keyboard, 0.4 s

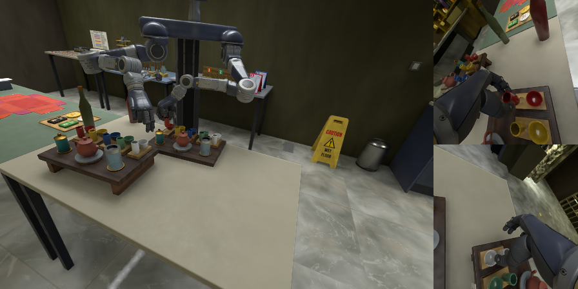R -254 346 727, 0 100 0, 54 0 -84, 61, tips 15 9 124, 24 85 125, 6 85 125, -9 40 66, -21 39 60. L -243 428 1012, 1 100 1, 99 -1 16, 20, tips 15 -28 124, 24 -63 125, 6 -63 125, -10 -42 56, -22 -42 51. Base. Camera 560, 4 49 87, 100 -9 0

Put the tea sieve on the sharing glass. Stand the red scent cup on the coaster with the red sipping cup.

L> a7 f27 w3 e2 x15
